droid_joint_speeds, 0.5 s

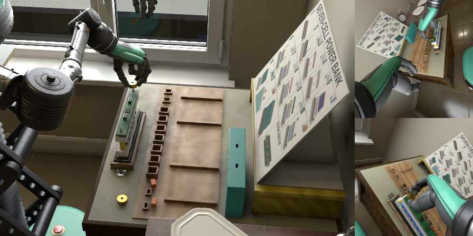R joints 72 14 -93 110 30 -80 73, 386 118 938, 6 -4 -100, 90 43 3, 16, tips 15 29 124, 24 60 125, 7 60 125, -10 43 56, -22 41 51. L joints -22 66 33 117 95 -76 -39, 372 360 1022, 0 0 -100, -62 78 0, 28, tips 15 -25 125, 24 -68 126, 6 -68 126, -10 -40 66, -22 -39 60. Torso joints 326. Base. Camera 626 -1024 1714, -8 79 -61, 99 11 0

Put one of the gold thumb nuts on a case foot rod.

[-0.02, 0.01, -0.03, -0.02, -0.03, 0.03, 0.01, 0.99, 0.000, 0.000, 0.000, 0.000, 0.000, 0.000, 0.000, 0.000, 0.000, 0.000, 0.000, 0.000, 0.000, 0.000, 0.000, 0.00, 0.00, 0.00, 0.00, 0.00, 0.00, 0.00, 0.71, 0.000, 0.000, 0.000, 0.000, 0.000, 0.000, 0.000, 0.000, 0.000, 0.000, 0.000, 0.000, 0.000, 0.000, 0.000, 0.000, 0.000, 0.000, 0.000]
